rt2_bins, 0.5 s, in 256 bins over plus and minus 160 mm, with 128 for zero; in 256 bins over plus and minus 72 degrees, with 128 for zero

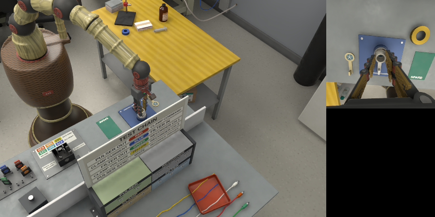R 645 412 74, -1 -1 -100, 34 -94 0, 28. Base. Camera 1527 52 1261, -55 30 -78, 44 90 4

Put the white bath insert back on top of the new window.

0 128 128 121 128 128 128 207 128 128 128
